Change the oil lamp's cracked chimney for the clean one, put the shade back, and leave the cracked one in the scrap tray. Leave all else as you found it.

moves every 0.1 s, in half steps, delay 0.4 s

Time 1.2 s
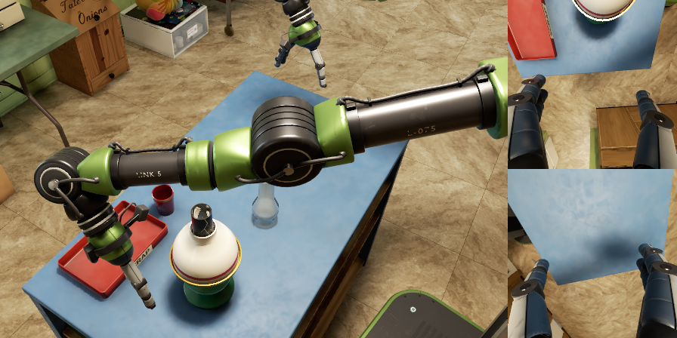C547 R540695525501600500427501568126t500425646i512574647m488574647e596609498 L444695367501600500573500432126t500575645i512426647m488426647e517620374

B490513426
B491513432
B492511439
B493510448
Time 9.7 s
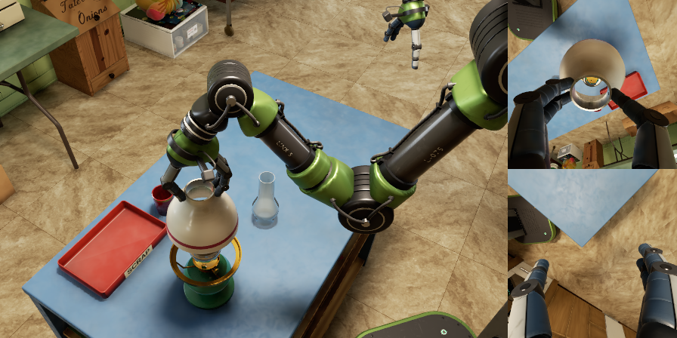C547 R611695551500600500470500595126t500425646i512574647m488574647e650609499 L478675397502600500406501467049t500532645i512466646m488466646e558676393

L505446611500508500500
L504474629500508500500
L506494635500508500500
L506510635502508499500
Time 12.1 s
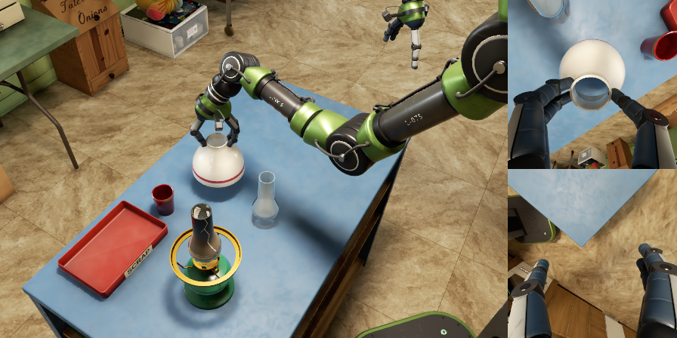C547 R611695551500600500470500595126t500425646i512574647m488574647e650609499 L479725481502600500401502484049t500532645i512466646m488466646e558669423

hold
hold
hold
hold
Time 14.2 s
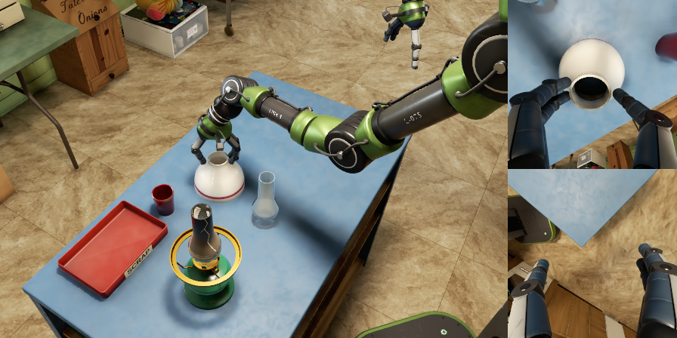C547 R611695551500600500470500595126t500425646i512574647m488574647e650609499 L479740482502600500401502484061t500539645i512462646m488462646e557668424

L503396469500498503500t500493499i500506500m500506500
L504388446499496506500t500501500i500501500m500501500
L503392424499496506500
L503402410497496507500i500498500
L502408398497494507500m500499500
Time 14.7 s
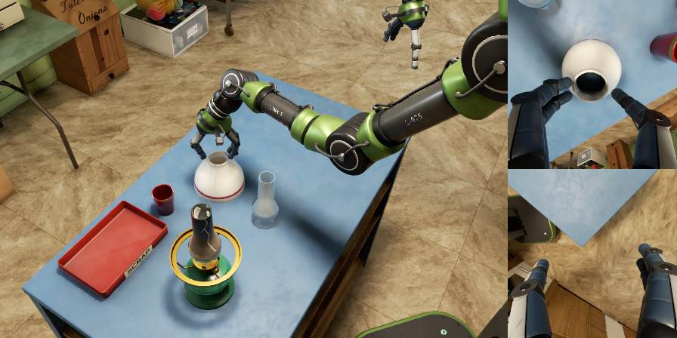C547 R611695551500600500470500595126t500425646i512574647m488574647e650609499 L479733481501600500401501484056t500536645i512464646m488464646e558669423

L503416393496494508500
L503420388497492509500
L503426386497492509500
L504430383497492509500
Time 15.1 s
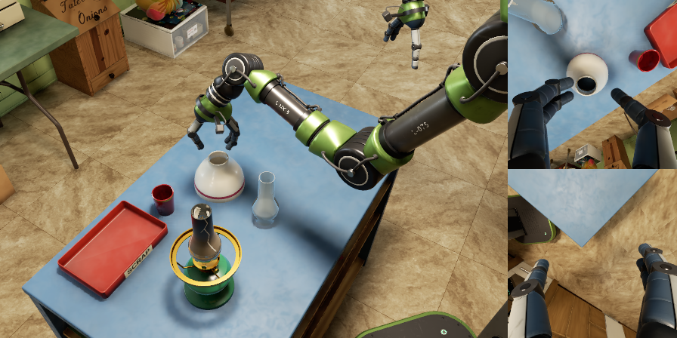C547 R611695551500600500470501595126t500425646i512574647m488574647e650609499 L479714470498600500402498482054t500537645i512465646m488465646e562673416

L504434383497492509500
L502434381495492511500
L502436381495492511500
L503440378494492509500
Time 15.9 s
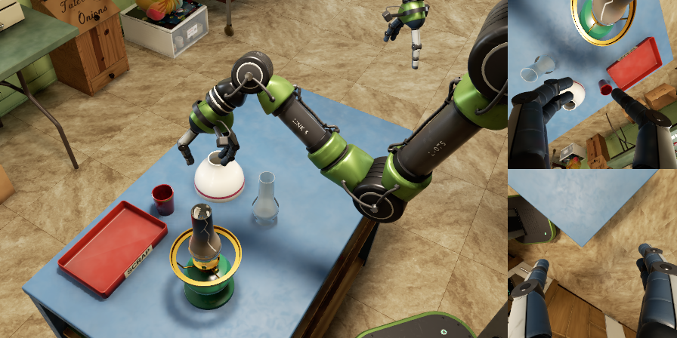C547 R611695551500600500470500595126t500425646i512574647m488574647e650609499 L479689431486599497405486474055t500537645i512464646m488465646e569679401

L504500414497494507500
L503518444
L503520473498498504500
L502510489
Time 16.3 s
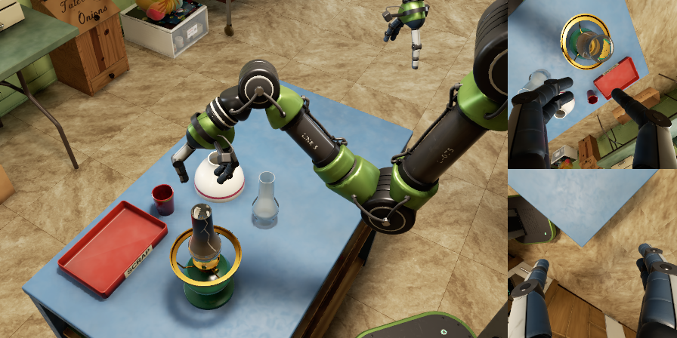C547 R611695551500600500470500595126t500425646i512574647m488574647e650609499 L478680410480598494407479470055t500537645i512464646m488465646e572681395

hold
hold
hold
hold
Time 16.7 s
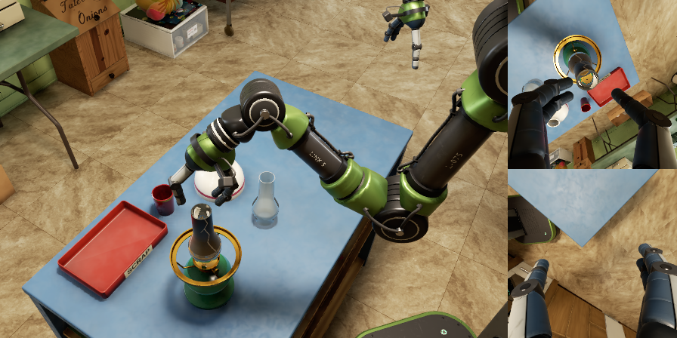C547 R611695550500600500470500595126t500425646i512574647m488574647e650609499 L478681398477597493408476468056t500537645i512464646m488465646e576682392

L503500498
hold
L503500498
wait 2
L503516498
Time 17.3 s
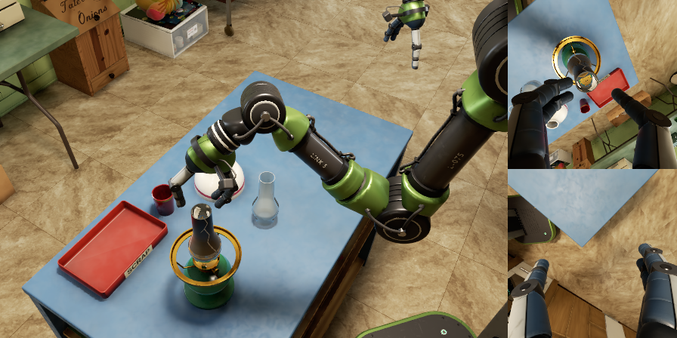C547 R611695551500600500470500595126t500425646i512574647m488574647e650609499 L478682397477597492408475468056t500537645i512464646m488465646e576682392

L503536498
L504560499t500496500i500503500m500503500
L504570499t500497500
L504566499t500490500i500510500m500510500
L503552498500500500500t500494500i500505500m500505500
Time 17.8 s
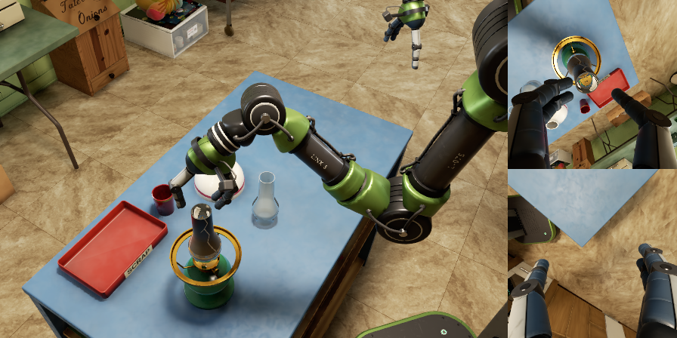C547 R611695551500600500470500595126t500425646i512574647m488574647e650609499 L478684397477597492408475468056t500537645i512464646m488465646e577682392

L503528498t500498500i500502500m500502500
L503512498t500499500i500501500m500501500
Lt500492498i500507499m500507499
Lt500497500i500503500m500503500
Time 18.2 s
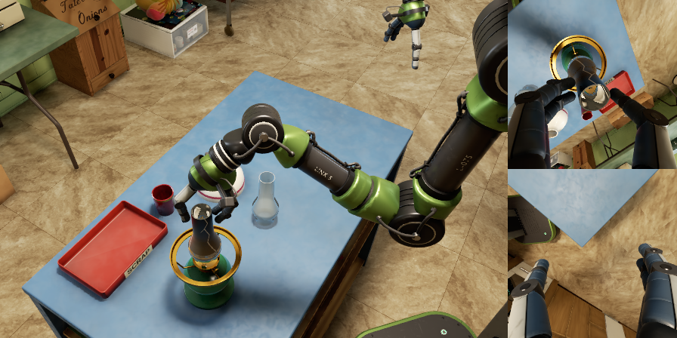C547 R611695551500600500470500595126t500425646i512574647m488574647e650609499 L478695397477597492408476468045t500531645i512469646m488470646e583683390

Lt500496499i500503499m500503499
Lt500490498i500507499m500509498
Lt500488497i500508498m500510498
Lm500510498
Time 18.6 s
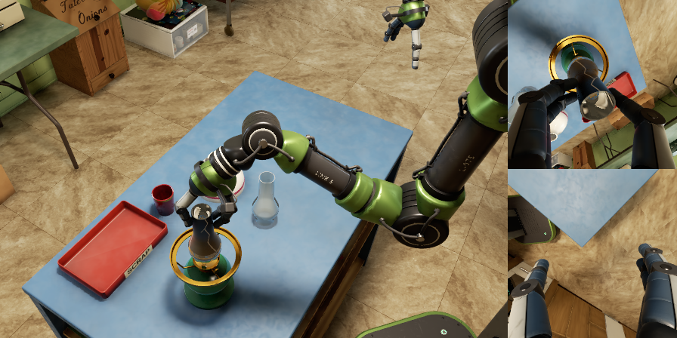C547 R611695551500600500470500595126t500425646i512574647m488574647e650609499 L479698397477597492408476468038t500527645i512473646m488473646e585683390

Lt500489497i500509498m500511498
L502496499t500491498i500507499m500510498
L502484499m500509498
L502470499502500499500t500492498i500506499m500508498
L503454498502500496500t500493499
L503448498t500494499i500505499m500507499
L503460498
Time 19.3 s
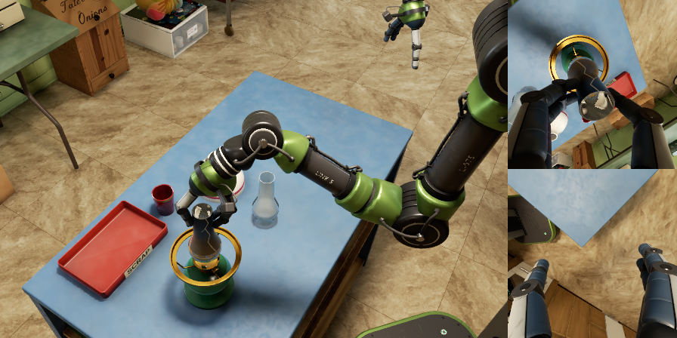C547 R611695551500600500470500595126t500425646i512574647m488574647e650609499 L479698397477597492408476468035t500526645i512474646m488473646e585683390

L502478499t500493498
hold
hold
hold
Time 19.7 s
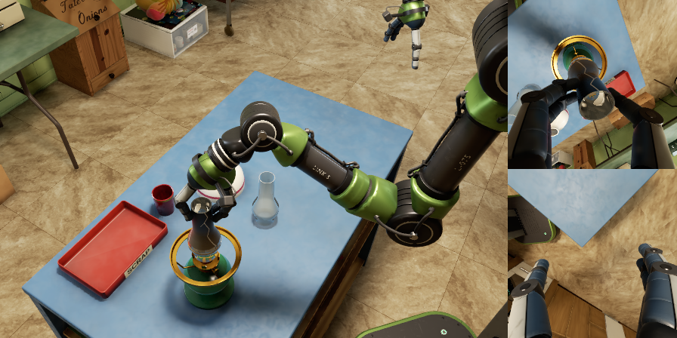C547 R611695551500600500470500595126t500425646i512574647m488574647e650609499 L479692397479597493408478468036t500526645i512474646m488473646e581683391

L487486506500502500500t500495499i500504499m500507498
L470476516500506500500
L437478532500512500500m500506498
L411490547500516500500
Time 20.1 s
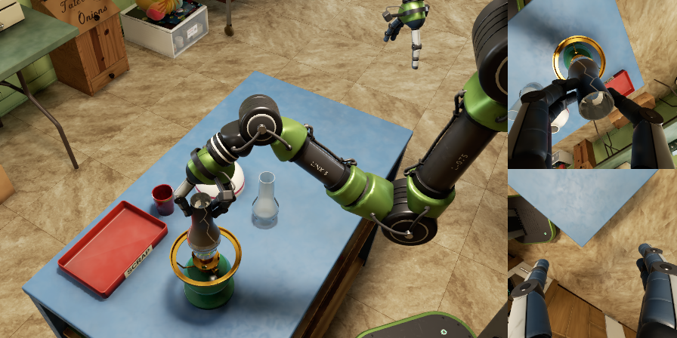C547 R611695551500600500470500595126t500425646i512574647m488574647e650609499 L478689397479598493408478468036t500526645i512474647m488473647e579682391

L391504557500520500500
L384514561500522500500
L384522561501524502500t500494499i500505499m500507499
L386528560501522502500
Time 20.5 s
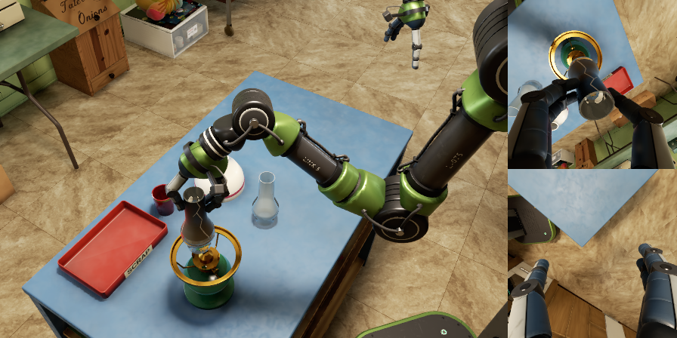C547 R611695551500600500470500595126t500425646i512574647m488574647e650609499 L474687400479598493407478471036t500526645i512474647m488473647e574681392

L390538559501522502500
L395550556501520502500m500507498
L406572551501520502500
L418590543501516502500t500495499i500503499m500506499
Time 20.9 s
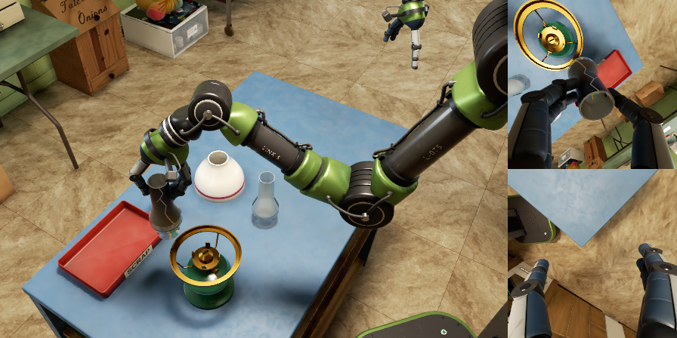C547 R611695551500600500470500595126t500425646i512574647m488574647e650609499 L453689411480598495404479483036t500526645i512474647m488473647e558676397

L440608532501512502500m500505499
L460618523502508503500t500496499
L481616511502506503500
L493606505
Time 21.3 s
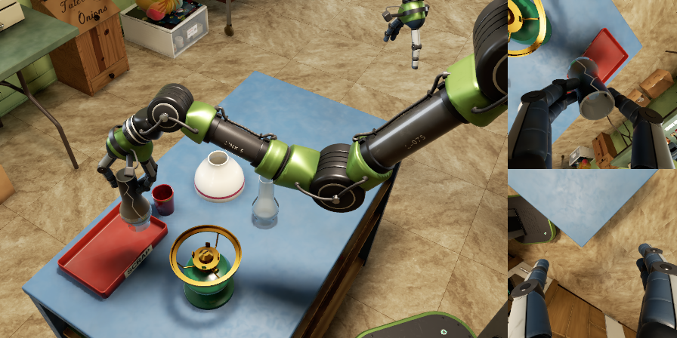C547 R611695551500600500470500595126t500425646i512574647m488574647e650609499 L434698421480598498402479495036t500527645i512474647m488473647e544668401

L502580499
L504556499
L504526499t500494498
hold
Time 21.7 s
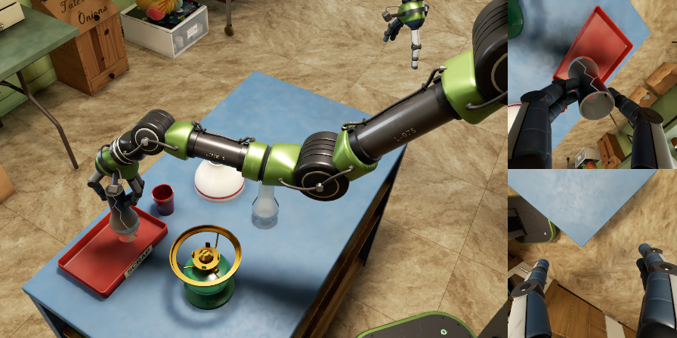C547 R611695551500600500470500595126t500425646i512574647m488574647e650609499 L425718426480598500402480500036t500527645i512474646m488473647e538663403

L503500498t500495499m500506498
Lt500494499i500505499m500507498
Lt500492499i500506499m500508498
Lt500494499i500504499m500506499
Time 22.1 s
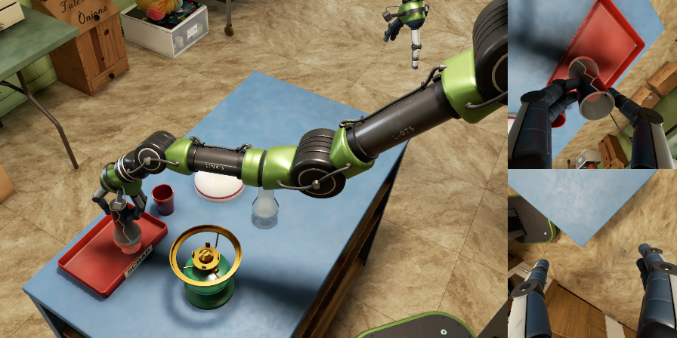C547 R611695551500600500470500595126t500425646i512574647m488574647e650609499 L425730426479598500402479501036t500527645i512474646m488473647e536662403

Lt500498500i500501500m500502500
L503498498t500501500i500499500m500499500
Lt500503500i500497500m500498500
Lt500504500i500496500m500496500
Li500496500
hold
Lt500502500i500498500
hold
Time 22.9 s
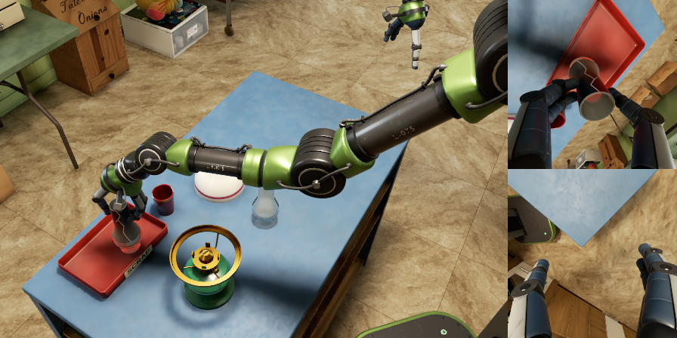C547 R611695551500600500470500595126t500425646i512574647m488574647e650609499 L425730426479598500402479501039t500529645i512473646m488472647e536662403

hold
L504494499
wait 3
L504474499t500504500i500496500m500495500
L503450498t500505500i500495500
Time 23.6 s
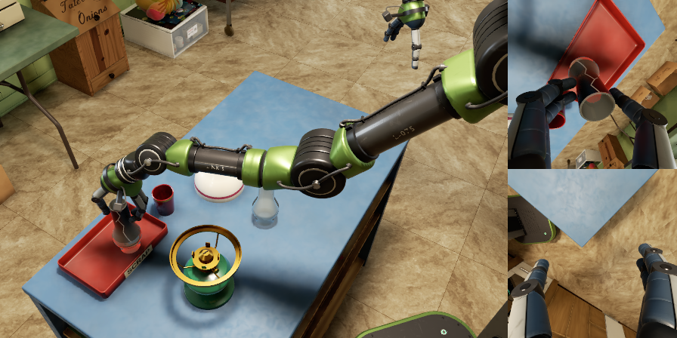C547 R611695551500600500470500595126t500425646i512574647m488574647e650609499 L425730426479598500402479501046t500532645i512469646m488469647e536662403

L502422499
L507414500
L528420505500498500500
L555438513500494500500
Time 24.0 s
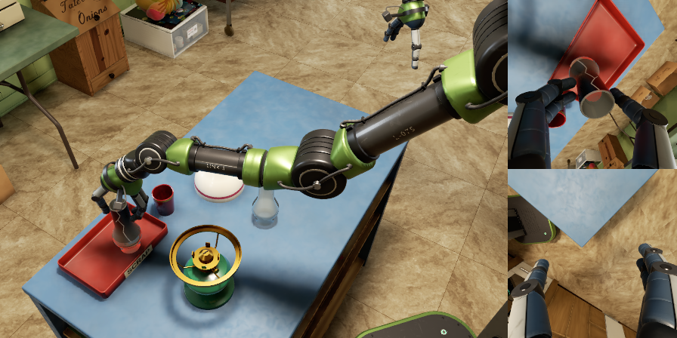C547 R611695551500600500470500595126t500425646i512574647m488574647e650609499 L425728426478598500402478501049t500534645i512468646m488467647e537663403

L585458521500492500500
L610474528500488500500
L623486533500488500500
L629492534500486500500
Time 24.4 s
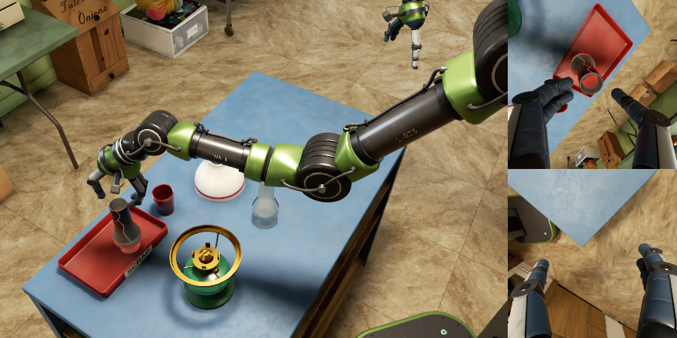C547 R611695551500600500470500595126t500425646i512574647m488574647e650609499 L427714427478598500402478500055t500537645i512464646m488465647e539665403

L629498534500486500500
L629502534500486500500
L629506534498488501500
L629508534498488501500
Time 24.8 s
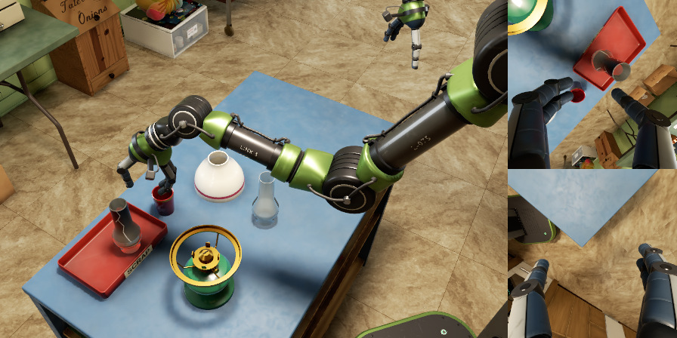C547 R611695551500600500470501595126t500425646i512574647m488574647e650609499 L445710432478597499403478494055t500537645i512464646m488464647e553673403

L629510534500488500500
L629510534500486500500
L629512534500486500500
L629512534500486500500
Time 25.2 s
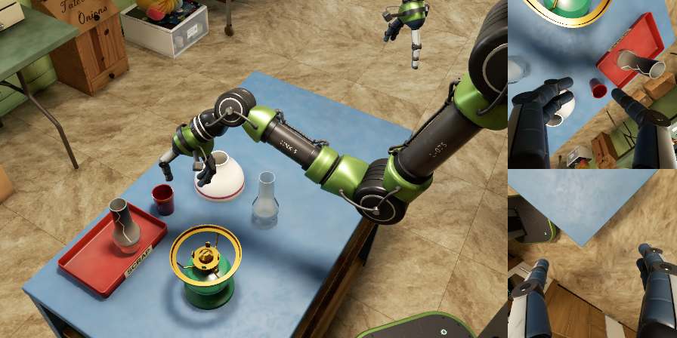C547 R611695551500600500470500595126t500425646i512574647m488574647e650609499 L467710438477597497404477486055t500537645i512464646m488464647e569679401

L626514534500488500500
L619512531500488500500
L602512527499490498500
L577508519499492498500
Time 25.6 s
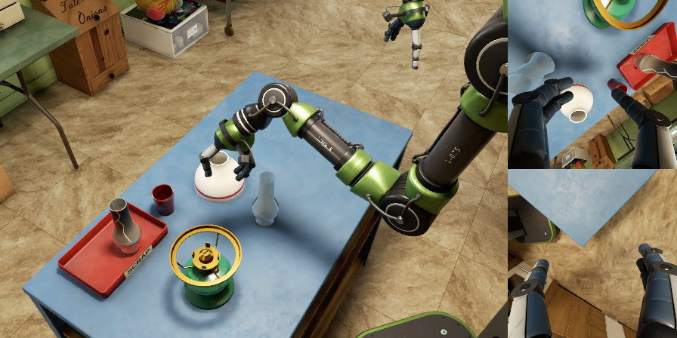C547 R611695551500600500470500595126t500425646i512574647m488574647e650609499 L490712444476597495405476479055t500537645i512464646m488464647e583682397

L545504512
hold
hold
L502500499
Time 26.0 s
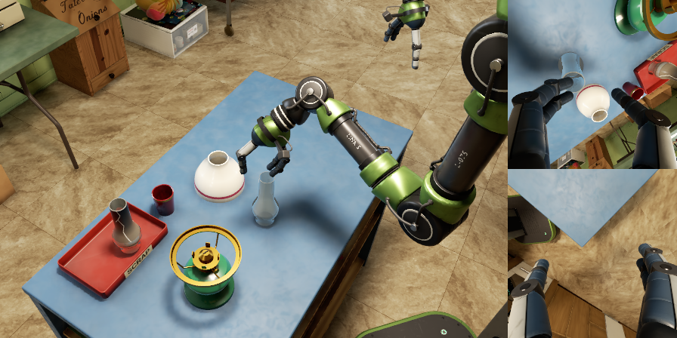C547 R611695551500600500470500595126t500425646i512574647m488574647e650609499 L509714449476597493407475472055t500537645i512464646m488464647e591683392

hold
hold
hold
L502500499
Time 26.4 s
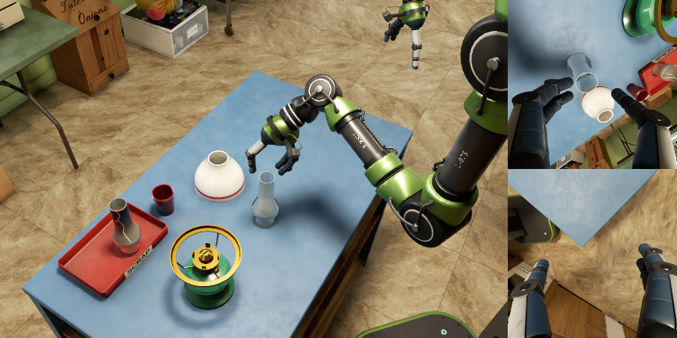C547 R611695551500600500470500595126t500425646i512574647m488574647e650609499 L513715450477597493407476471055t500537645i512464646m488464647e592683391

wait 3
L503516498
L504536499t500499500m500501500
L504560499t500496500i500503500m500503500
L504570499t500497500
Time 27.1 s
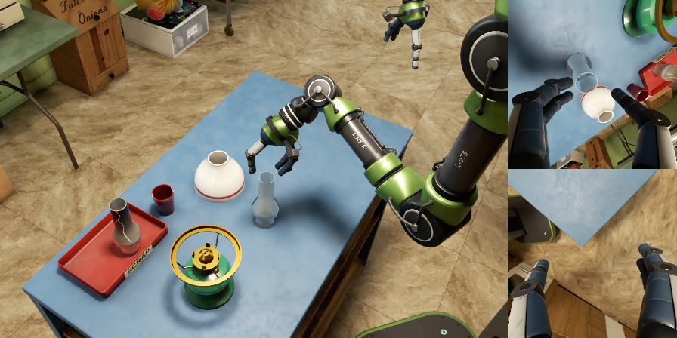C547 R611695551500600500470500595126t500425646i512574647m488574647e650609499 L513715450477597493407476471055t500537645i512464646m488464647e592683391

L504564499t500495500i500510500m500505500
L504550499t500495500i500505500m500505500
L502528499t500495500i500505500m500505500
L502512499t500495500i500504500m500505500
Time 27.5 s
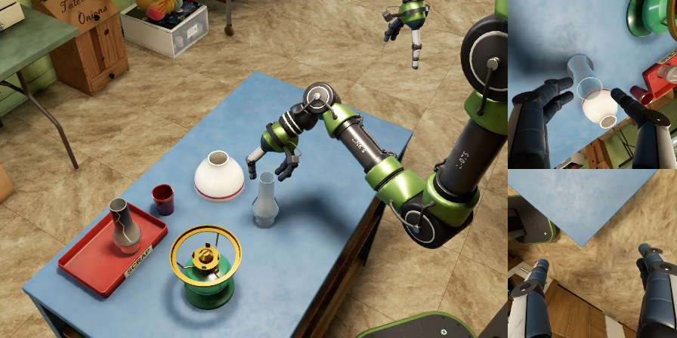C547 R611695551500600500470500595126t500425646i512574647m488574647e650609499 L513722450477597493407476471053t500535645i512465646m488466647e593684390

Li500503500m500503500
Lt500490497i500508498m500508498
Lt500485495i500513497m500512497
Lm500510497
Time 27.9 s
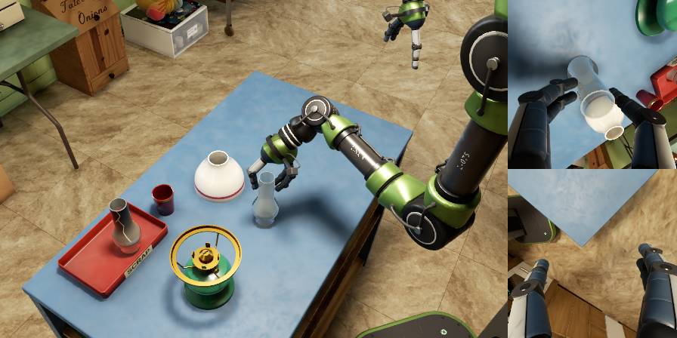C547 R611695551500600500470500595126t500425646i512574647m488574647e650609499 L513731450477597493407476471042t500530645i512471646m488471647e593684389

Lt500490498i500511498m500508498
Lt500492498i500510498
Lm500507499
L502496499t500493499i500509498m500506499
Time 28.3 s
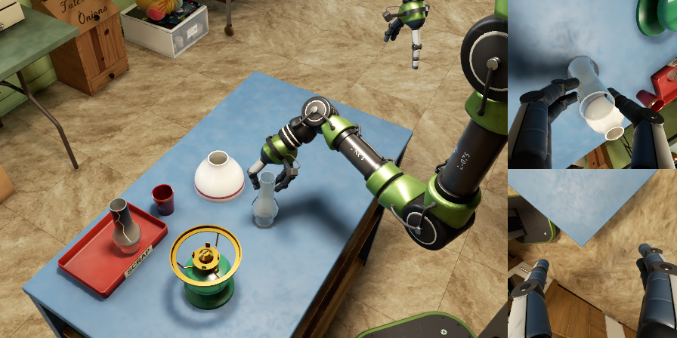C547 R611695551500600500470500595126t500425646i512574647m488574647e650609499 L513731450477597493407476471035t500526644i512473646m488474646e593684389

L502484499i500508498
L502470499502500499500m500505499
L502454499t500494499i500507499
L503448498502500496500m500504499
L503460498
Li500507498
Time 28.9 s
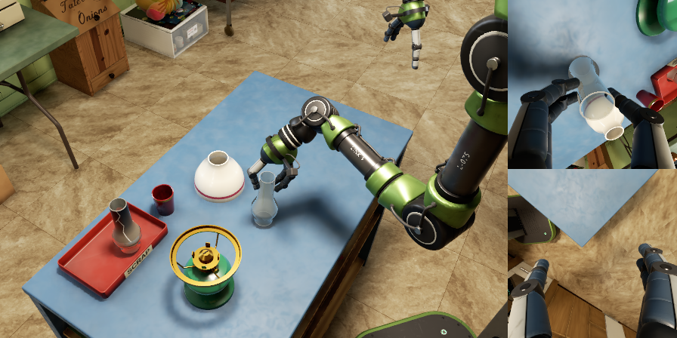C547 R611695551500600500470500595126t500425646i512574647m488574647e650609499 L513730450477597493407476471036t500527645i512474646m488474646e593684389

L502492499
hold
Lt500495499i500506499m500503499
L502494499
